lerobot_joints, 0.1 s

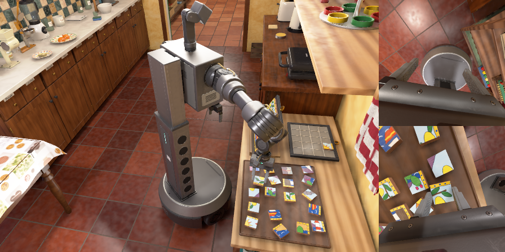R joints 73 110 -123 131 -61 -31 71, 53 -561 767, -21 -14 -97, -57 82 0, 49. L joints -9 5 -31 115 -1 -104 33, 294 116 643, 0 0 -100, 0 -100 0, 110. Torso joints 698. Base. Camera -652 -1136 1826, 39 68 -63, 83 -55 -7
{"right_j1.pos": 72.8, "right_j2.pos": 110.0, "right_j3.pos": -123.4, "right_j4.pos": 131.0, "right_j5.pos": -60.7, "right_j6.pos": -30.6, "right_j7.pos": 71.1, "right_grip.pos": 45, "left_j1.pos": -9.5, "left_j2.pos": 5.5, "left_j3.pos": -31.4, "left_j4.pos": 115.1, "left_j5.pos": -1.2, "left_j6.pos": -104.2, "left_j7.pos": 33.1, "left_grip.pos": 100, "t1.pos": 697.8, "forward.pos": 0.0, "left.pos": 0.0, "turn_left.pos": 0.0}

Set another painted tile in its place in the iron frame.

{"right_j1.pos": 72.7, "right_j2.pos": 107.9, "right_j3.pos": -113.7, "right_j4.pos": 128.1, "right_j5.pos": -67.8, "right_j6.pos": -25.5, "right_j7.pos": 66.2, "right_grip.pos": 40, "left_j1.pos": -9.4, "left_j2.pos": 5.4, "left_j3.pos": -31.5, "left_j4.pos": 115.0, "left_j5.pos": -1.2, "left_j6.pos": -104.2, "left_j7.pos": 33.1, "left_grip.pos": 100, "t1.pos": 697.8, "forward.pos": 0.0, "left.pos": 0.0, "turn_left.pos": 0.0}
